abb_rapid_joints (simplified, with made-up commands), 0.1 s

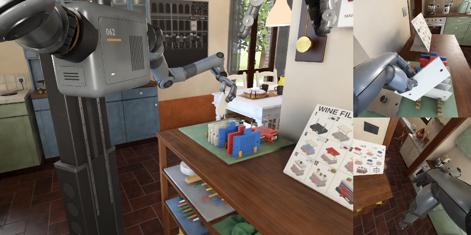R joints 70 65 -32 103 -112 96 -135, 554 -145 521, 0 0 -100, 100 0 0, 96, tips 17 -13 122, 29 106 123, 6 107 125, -18 107 121. L joints -17 44 52 83 88 -100 -32, 290 613 220, -7 -50 -86, -99 11 1, 0, tips 17 -39 123, 24 -54 125, 6 -53 124, -13 -53 120. Torso joints 853. Base. Camera 569 -582 499, -42 86 -30, 90 43 -3
T_ROB_R: MoveAbsJ [70.2,64.9,-32.4,103.3,-111.6,96.2,-135.0], v10, fine, tool0;
T_ROB_R: g_MoveTo 96.0;
T_ROB_R: Set_thumb [16.9,-12.7,121.9];
T_ROB_R: Set_index [29.1,106.0,123.5];
T_ROB_R: Set_middle [5.6,107.0,124.6];
T_ROB_R: Set_ring [-18.0,106.8,121.1];
T_ROB_L: MoveAbsJ [-16.6,44.1,52.3,82.7,87.9,-99.7,-31.9], v10, fine, tool0;
T_ROB_L: g_MoveTo 0.0;
T_ROB_L: Set_thumb [16.6,-39.3,123.0];
T_ROB_L: Set_index [24.1,-53.7,124.6];
T_ROB_L: Set_middle [5.6,-53.4,123.5];
T_ROB_L: Set_ring [-13.1,-52.5,120.4];
Set_torso [852.7];
Set_base [0.0,0.0,0.0];

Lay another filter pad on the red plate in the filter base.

T_ROB_R: MoveAbsJ [70.2,64.9,-32.5,103.3,-111.6,96.2,-134.9], v10, fine, tool0;
T_ROB_L: MoveAbsJ [-12.9,46.8,50.8,76.5,86.9,-99.0,-18.0], v300, fine, tool0;
T_ROB_L: Set_thumb [22.3,-73.7,105.2];
T_ROB_L: Set_index [22.1,-32.4,113.6];
T_ROB_L: Set_middle [5.6,-46.5,120.5];
T_ROB_L: Set_ring [-13.1,-47.0,117.8];
